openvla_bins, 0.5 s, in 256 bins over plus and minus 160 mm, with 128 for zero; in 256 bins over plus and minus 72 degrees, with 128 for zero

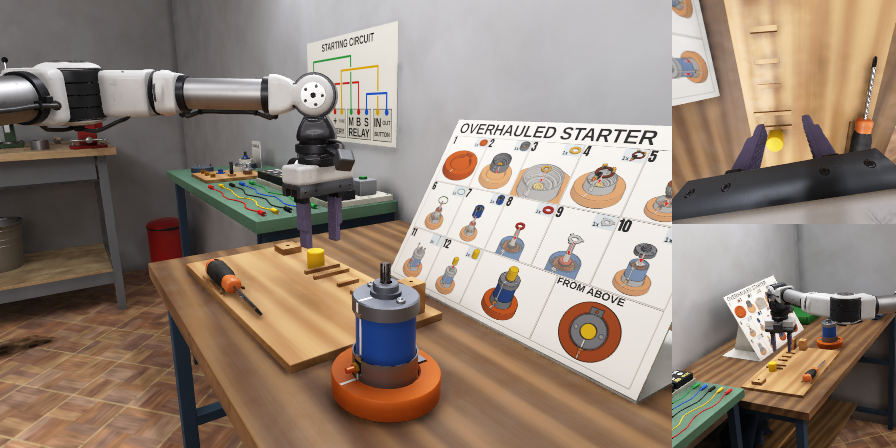R -25 21 764, 3 97 24, -74 18 -65, 50. Camera 298, -2 -97 -25

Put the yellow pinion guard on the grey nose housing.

120 130 167 128 129 129 115
